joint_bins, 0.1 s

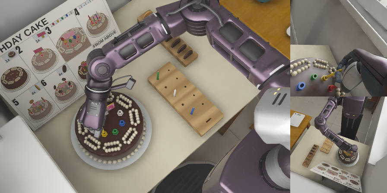R joints 90 13 -106 86 128 -50 -65, 416 114 161, -2 6 -100, -49 87 6, 0, tips 15 30 90, 16 46 91, 5 38 54, -8 34 49, -18 34 45. Torso joints 652. Base. Camera 140 213 991, 28 -28 -92, -72 -70 -1

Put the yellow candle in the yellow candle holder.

127 128 128 128 128 128 128 1 128 128 128 128 128 128 128 128 128 128 128 128 128 128 128 128 128 128 128
